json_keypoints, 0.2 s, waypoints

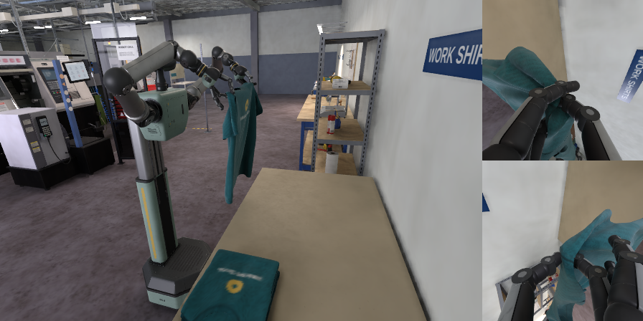R 544 -183 684, 72 27 -64, -60 -22 -77, 0, tips 0 -8 143, 23 78 145, 0 5 144, -23 78 145. L 542 194 681, 72 -26 -65, 61 -21 76, 0, tips 0 -10 139, 23 15 139, 0 -19 153, -23 13 140. Base. Camera 950 -1316 822, -29 89 -36, 95 30 -3
{"right": {"points": [458.5, -215.7, 761.4, 550.5, -181.1, 691.8, 538.4, -185.5, 676.5], "thumb": [0.0, -7.9, 142.5], "index": [23.0, 77.8, 144.8], "middle": [0.0, 5.1, 144.4], "ring": [-23.0, 77.5, 145.1]}, "left": {"points": [456.2, 224.8, 758.1, 548.5, 191.6, 688.3, 536.3, 195.8, 673.0], "thumb": [0.0, -9.7, 138.9], "index": [23.0, 15.1, 138.6], "middle": [0.0, -19.3, 152.6], "ring": [-23.0, 12.6, 140.3]}, "base": [0.0, 0.0, 0.000]}

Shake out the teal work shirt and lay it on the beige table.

{"right": {"points": [454.9, -216.0, 762.8, 546.9, -181.3, 693.3, 534.8, -185.7, 678.0], "thumb": [0.0, 16.7, 126.6], "index": [23.0, 78.2, 145.1], "middle": [0.0, -32.2, 115.5], "ring": [-23.0, 77.1, 145.5]}, "left": {"points": [452.6, 224.9, 759.7, 545.0, 191.6, 690.0, 532.8, 195.7, 674.7], "thumb": [0.0, -24.9, 126.8], "index": [23.0, 14.7, 138.0], "middle": [0.0, 18.1, 136.2], "ring": [-23.0, 14.4, 138.2]}, "base": [0.4, 0.0, 0.000]}
